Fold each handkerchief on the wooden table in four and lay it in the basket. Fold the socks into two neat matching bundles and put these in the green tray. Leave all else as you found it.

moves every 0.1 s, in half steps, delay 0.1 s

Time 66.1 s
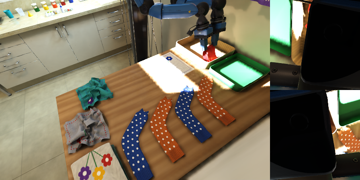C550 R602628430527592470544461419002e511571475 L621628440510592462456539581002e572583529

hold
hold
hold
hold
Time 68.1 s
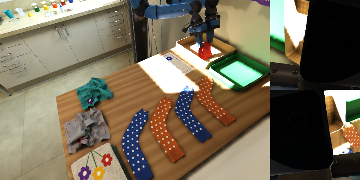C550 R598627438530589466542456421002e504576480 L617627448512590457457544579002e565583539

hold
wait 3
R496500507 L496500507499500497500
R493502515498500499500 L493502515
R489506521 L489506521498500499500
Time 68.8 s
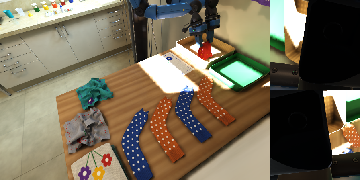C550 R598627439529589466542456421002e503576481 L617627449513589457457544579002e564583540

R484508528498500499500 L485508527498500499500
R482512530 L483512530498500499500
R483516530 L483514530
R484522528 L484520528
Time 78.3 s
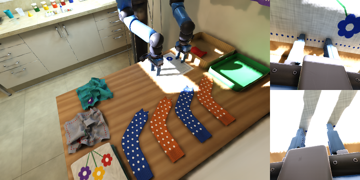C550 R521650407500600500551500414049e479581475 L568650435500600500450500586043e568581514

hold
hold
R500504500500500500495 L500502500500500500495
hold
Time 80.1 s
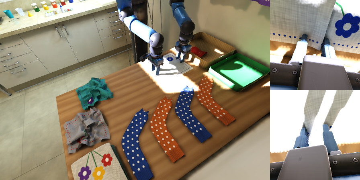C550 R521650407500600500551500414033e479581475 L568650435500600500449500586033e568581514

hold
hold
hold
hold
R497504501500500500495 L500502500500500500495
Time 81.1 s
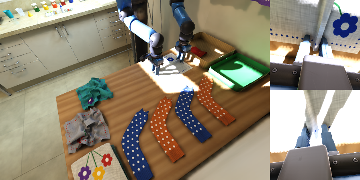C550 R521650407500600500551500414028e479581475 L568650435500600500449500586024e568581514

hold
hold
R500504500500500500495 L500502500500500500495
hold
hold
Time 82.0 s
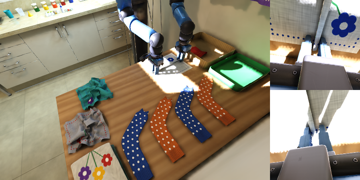C550 R521650407500600500551500414019e479581475 L568650435500600500449500586019e568581514

hold
R499504502500500500496
hold
hold
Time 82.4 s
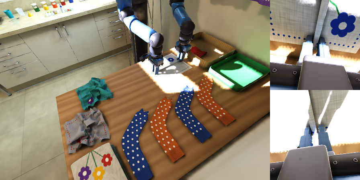C550 R521650407500600500551500414015e479581475 L568650435500600500449500586015e568581515

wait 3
R500500500 L500500500
R500498500500500500493 L500498500500500500493
R500498500500500500493 L500496500500500500493
R500498500500500500485 L500498500500500500493
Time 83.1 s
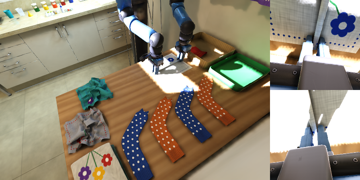C550 R521650407500600500551500414015e479581475 L568650435500600500449500586015e568581515

hold
L500498500500500500489
hold
hold
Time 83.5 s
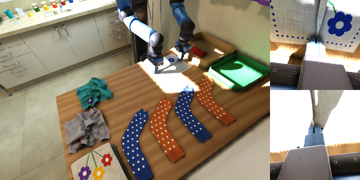C550 R521650407500600500551500414002e479581475 L568650435500600500449500586002e568581515

hold
R498488499 L502488501
R498474499 L501474503
R500460500 L501460503
R501450498502498501500 L501450503500498500500
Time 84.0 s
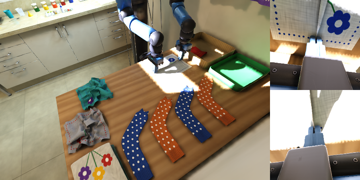C550 R521647407500600500551500414002e479581475 L569647435500600500449500586002e568581515

R503444492502496501500 L499444502500494500500
R504444489500494500500 L500446500502494501500
R510448482500490500500 L501448496501492498500
R517450474498488499500 L504450493501488498500
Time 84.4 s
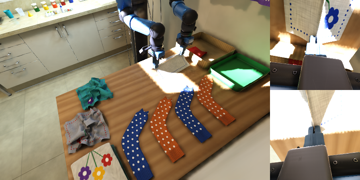C550 R521635406500600500553500415002e479581474 L569635436500600500447500585002e568581516

R525452462498484499500 L508454488498484499500
R533456452498480499500 L511456485498480499500
R541462448497478497500 L512462483497476497500
R543470447495476496500 L512470483497476497500
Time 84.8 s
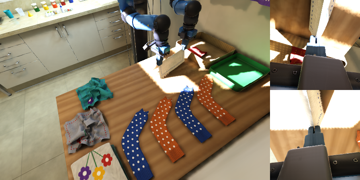C550 R527625398501600499563499422002e485578466 L570625433501600498437502578002e568580513

R544480451495476496500 L511482487497476495500
R544490458495474496500 L510490491497474495500
R546496463496474494500 L506496496496474494500
R549498468494474492500 L507500498494474494500
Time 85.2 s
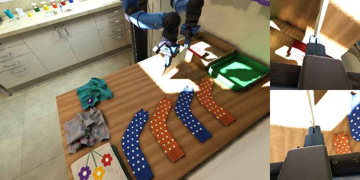C550 R537620387504600497577495436002e491574456 L573620430504600497423505564002e568579510

R549500474494474492500 L508502503494474494500
R545502479494476494500 L507504504496476492500
R535502484496482494500 L503504503497482495500
R525504489497486495500 L501504503499488496500
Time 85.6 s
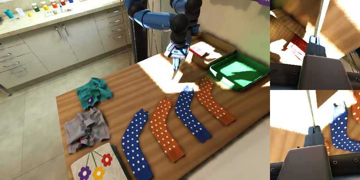C550 R547621381510599494587489452002e497569450 L574620430510599494413512548002e567580512

R513502494 L502502501499492497500
L500500500
hold
hold
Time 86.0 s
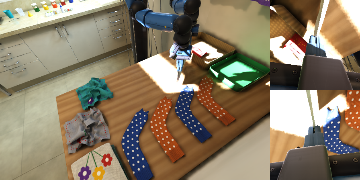C550 R551621380513599494590486458002e498568449 L574621430513599494410514542002e567580512

hold
hold
hold
hold
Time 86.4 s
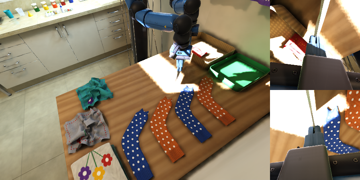C550 R551621380513599494590486458002e498568449 L574621430513599494410514542002e567580512

hold
hold
hold
R499500502 L499500502
R494506504499500497500 L494506504499500497500
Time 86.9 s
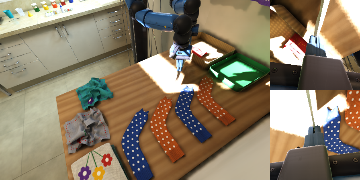C550 R550621380513599494589486458002e498568449 L574621430513599494410514542002e567580512

R487516506496500492500 L487516508498500493500
R475526511494500487500 L477524511496500488500
R468530514492498485500 L468530514492500485500
R465534518491500482500 L465534518491500482500
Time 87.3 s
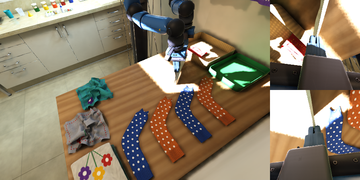C550 R547625382519598491588479458002e494572453 L571625432519598492411521542002e566581515

R465534518490500480500 L462534519489500482500
R462534519490500480500 L462534519490500480500
R462534519490500480500 L463534517490500480500
R463534517489500477500 L462534519490500480500
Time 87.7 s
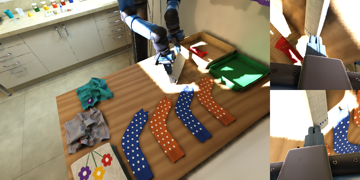C550 R538633386533593485584463460002e483578464 L562633436534593485416537539002e564582522

R463534517489500477500 L462534519489500477500
R462534519489500477500 L462534519489500477500
R462534519489500477500 L462534519490500480500
R465534518490500480500 L467530516491502482500
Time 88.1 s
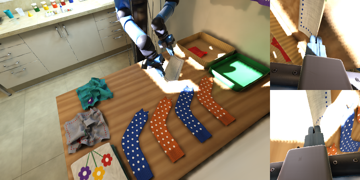C550 R530641389549584477576446464002e475582476 L554641440549584477424554535002e562582524

R468530514491500482500 L482518509496502488500
R480518508493500489500 L495506503499500497500
hold
L500500500500500500500
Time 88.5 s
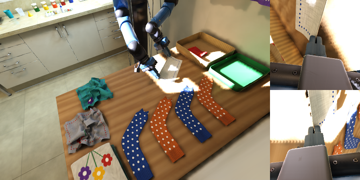C550 R525646392558577473570436468002e471583483 L550644442554580474428560534002e560582524

hold
L500498500
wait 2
R500500500
R500502500503502503500 L499504502501500503500
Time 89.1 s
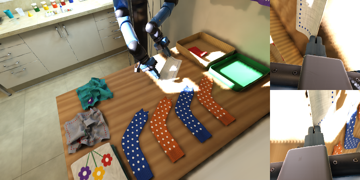C550 R525646392558577473570436468002e471583483 L550644442555580474428560534002e560582524

R497502501507504511500 L492512506503502505500
R496506501509504516500 L487518506506502508500
R495510503509500518500 L487516508506500513500
R495510503506498513500 L490510505504498512500
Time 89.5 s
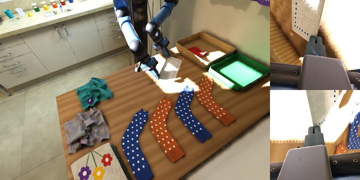C550 R524647392552582475573443463002e472583482 L549646442551582475426557536002e560582524

L495504503
L497500501501498503500
R500498500499498502500
hold
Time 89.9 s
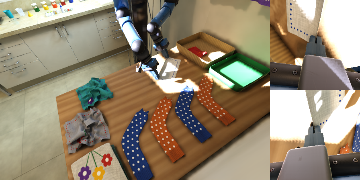C550 R524648392547585478577448462002e473583480 L547648443547586478422552536002e560582524

R500500500500500500500
R500500500500500500522 L500500500501500498522
R501498498 L502500501
L503498499500500500500
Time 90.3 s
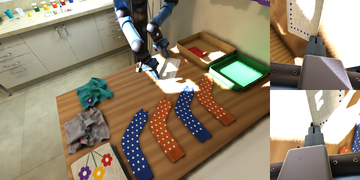C550 R524648393547586478577449463002e473583480 L547648443547585478423552536002e560582523

hold
R502498501 L502498501
R502498501 L502498501
R502498501 L503496499
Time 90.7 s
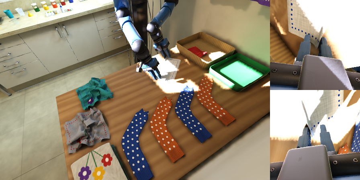C550 R524648392547586478578449463024e473582480 L548648443547586478423552536024e560582523

R501496498
hold
L500498500
hold
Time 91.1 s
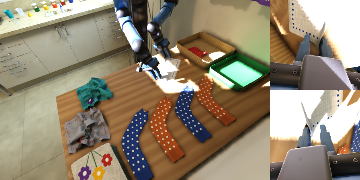C550 R524647392547586478578449463024e473582480 L548647443547586478423552536024e560582524

hold
R487498508503500505500 L487498506503500505500
R475496513507500511500 L473496512506500513500
R475488513508500515500 L472488514508500515500
R480478510507500517500 L479480512508500515500
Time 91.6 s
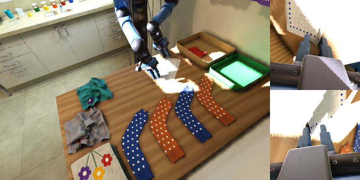C550 R521647393543588480579453462024e473583480 L545646444543588480420548537024e560582524

R487470508508500515500 L487472506508500515500
R492468504505500510500 L492468504506500513500
R496480501503500505500 L497480501
L499494502
